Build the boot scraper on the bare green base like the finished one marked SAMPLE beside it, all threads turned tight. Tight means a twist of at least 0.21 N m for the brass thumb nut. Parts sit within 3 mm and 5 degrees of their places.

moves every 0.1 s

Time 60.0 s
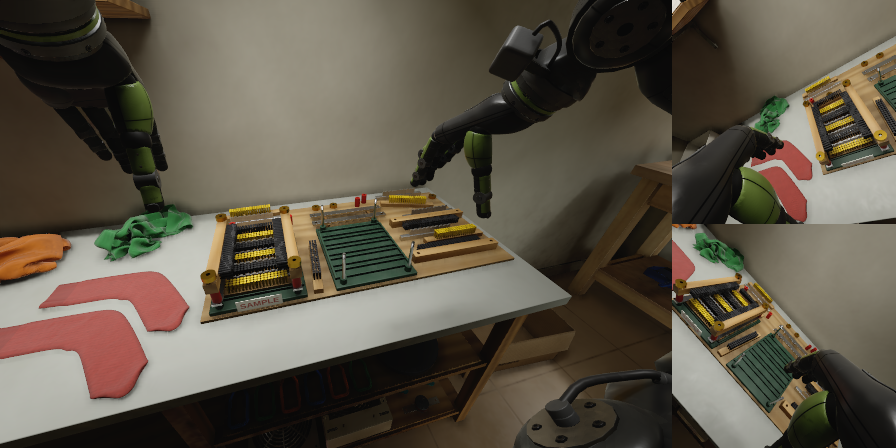C533 R541540338499600500450500587096t515488623i521606624m504606625r487607622l472604602e614528288 L450526317500600500550500414096t515512623i521394624m504394625r487393622l472396602e409501245

R499499499 L499499499
R499496499 L499497499
R499490499e500493500 L499491499e501492500
R499483499e500485501 L500483499e501484500
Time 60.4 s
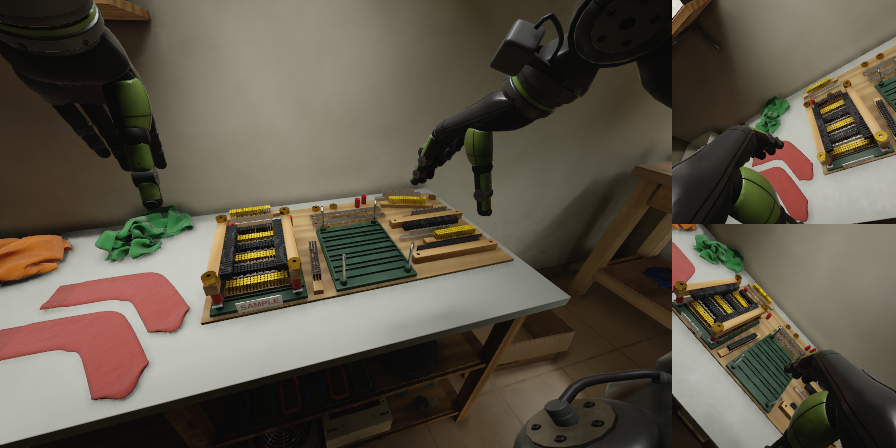C533 R541540338499600500450500587096t515488623i521606624m504606625r487607622l472604602e614528287 L450525317500600500550500414096t515512623i521394624m504394625r487393622l472396602e409502245

R499477499e500479500 L500477499e501479501
R499474499e500477499 L499475499e502478501
R499475499e500478499 L499476499e501478500
R499478499e500479500 L499478498e501479500
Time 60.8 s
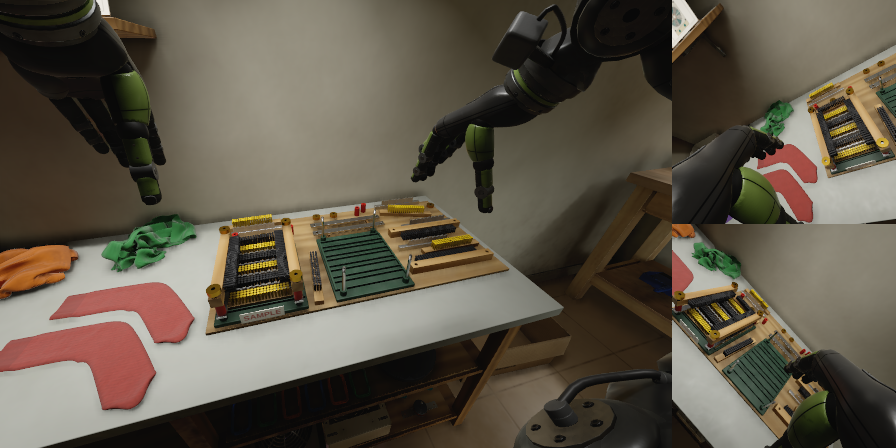C533 R541538338499600500450500587096t515488623i521606624m504606625r487607622l472604602e613527287 L450524317500600500550500414096t515512623i521394624m504394625r487393622l472396602e410502245

R500480499e501482500 L499480498e500480500
R500480499e501482500 L499480498e500480501
R499479498e500481501 L500479499e500480501
R499480498e501482501 L499481499e500480501
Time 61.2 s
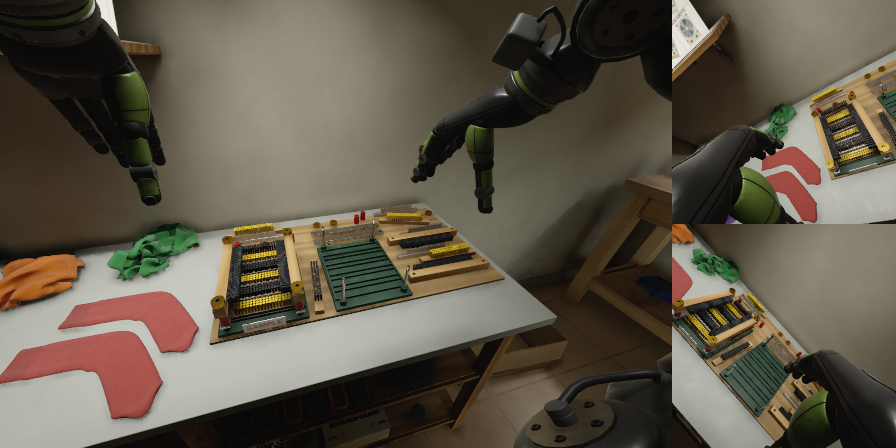C533 R541539338499600500450500587096t515488623i521606624m504606625r487607622l472604602e613527287 L450524317500600500550500414096t515512623i521394624m504394625r487393622l472396602e410502245

R499486498e502488503 L499487498e498482500
L499494498
hold
R500499499
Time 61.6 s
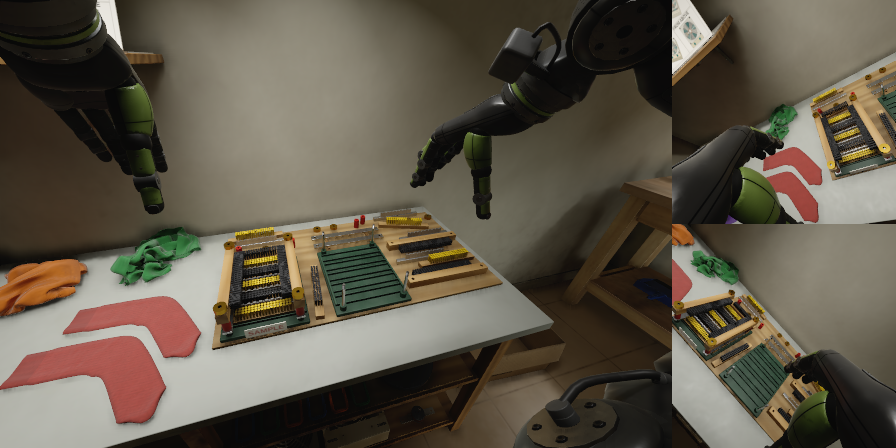C533 R541541337499600500450500587096t515488623i521606624m504606625r487607622l472604602e614528288 L450526317500600500550500414096t515512623i521394624m504394625r487393622l472396602e409501245

hold
hold
R499498498
Rr500499500
Ri501500500m501500500r500480501l501492504
